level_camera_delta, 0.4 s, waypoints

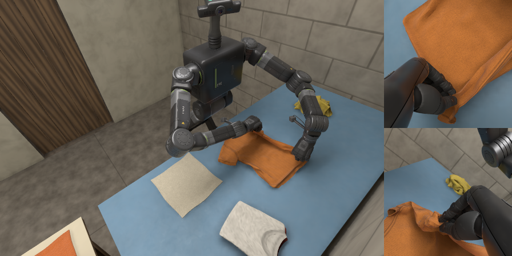R 261 827 836, 31 90 31, 66 -44 61, 0, tips 14 40 126, 22 51 126, 3 51 126, -13 47 121, -28 49 110. L 464 869 668, 36 88 30, 68 -47 56, 0, tips 15 -38 125, 20 -52 126, 4 -51 127, -12 -47 122, -28 -48 110. Base. Camera 1712, -6 69 72, 100 9 0

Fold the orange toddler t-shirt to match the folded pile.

R480523487504491495500t502521492i498488495m501495497r500500500l500500500 L495505497505500494501t502480493i500513495m501507497r500499500l500500500 B500500500
